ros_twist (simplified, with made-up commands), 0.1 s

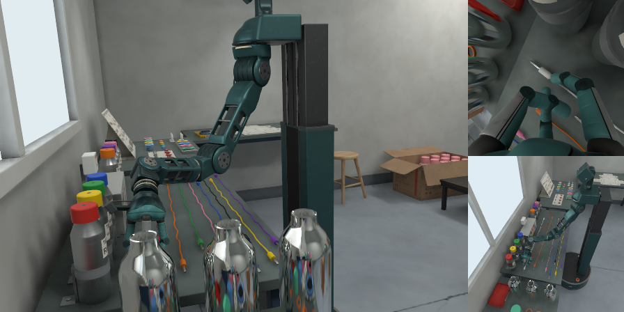R 497 433 44, 9 45 -89, 1 -89 -45, 27, tips 0 29 107, 16 9 153, -16 9 152. Base. Camera 497 1277 447, -25 -95 -20, -96 26 -5

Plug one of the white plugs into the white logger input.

twist: {linear: {x: 0.009, y: 0.031, z: -0.055}, angular: {x: 0.00, y: 0.00, z: 0.00}}
gripper: {position: 0.027}
thumb: {thumb_x: 0.000, thumb_y: 0.000, thumb_z: 0.000}
index: {index_x: 0.000, index_y: 0.000, index_z: 0.000}
middle: {middle_x: 0.000, middle_y: 0.000, middle_z: 0.000}
cmd_vel: {linear: {x: 0.000, y: 0.000}, angular: {z: 0.00}}
